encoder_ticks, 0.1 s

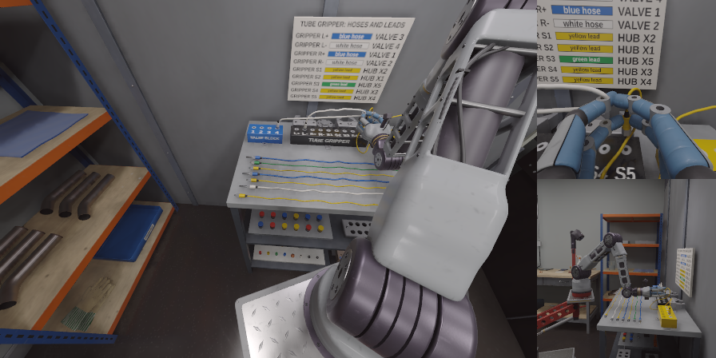R joints 49 48 119 -28 -81 93, 826 -439 124, 93 -35 5, -36 -93 5, 0, tips 19 -18 150, 18 -10 138, -18 11 145, -18 -11 145. Torso joints 410. Camera 288 167 500, 64 -20 -74, -30 -95 0
2601,2589,3399,1727,1128,3111,0,19,-18,150,18,-10,138,-18,11,145,-18,-11,145,410

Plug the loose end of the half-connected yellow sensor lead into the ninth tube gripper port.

2615,2591,3388,1716,1135,3129,0,19,26,125,18,-30,121,-18,-28,118,-18,29,118,411
